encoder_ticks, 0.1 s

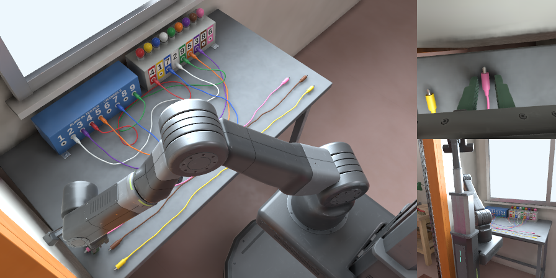R joints -58 57 71 7 44 -37, 420 502 814, 0 17 -99, 100 0 0, 25. Torso joints 443. Base. Camera -32 518 1847, 38 -38 -84, -71 -71 0
1383,2695,2852,2133,2553,1632,25,443,0,0,2048

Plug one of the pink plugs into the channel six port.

1383,2695,2851,2133,2554,1632,0,443,0,0,2048
